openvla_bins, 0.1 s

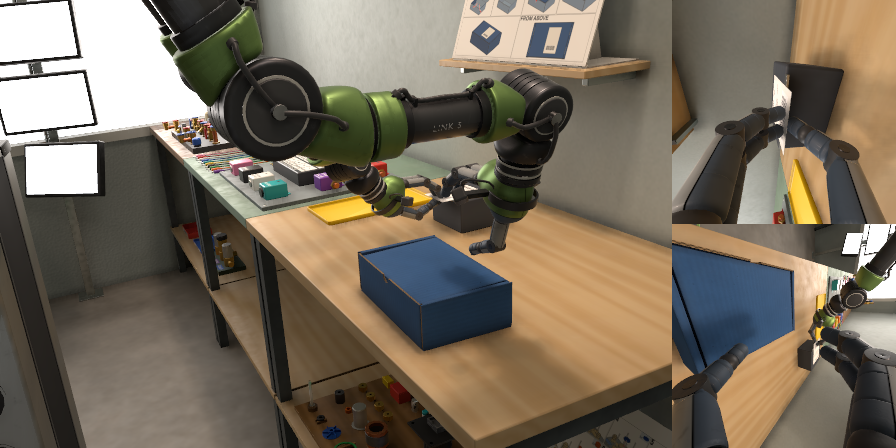R 198 -10 965, -30 32 90, -31 -92 23, 80, tips 0 -49 146, 12 48 146, -12 48 147. L 219 -60 1403, 91 -1 41, -10 96 25, 0, tips 0 10 145, 12 -7 147, -12 -7 147. Base. Camera 1301, -9 -94 -33

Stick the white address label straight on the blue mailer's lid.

128 128 128 128 128 128 161 128 128 128 128 128 128 128 128 128 128 128 128 128 128 128 0 128 127 127 128 127 127 128 127 127 128 128 128
